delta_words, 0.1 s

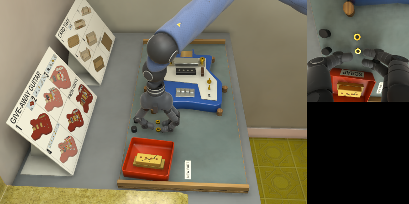R -22 878 831, 1 100 0, 100 -1 -8, 23, tips 0 -24 159, 15 22 160, -15 21 160. Base. Camera 911, -3 67 74, 100 5 0

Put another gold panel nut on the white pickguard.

R right 1 down 5 close 2t500502500i500499500m500500500 B500500500
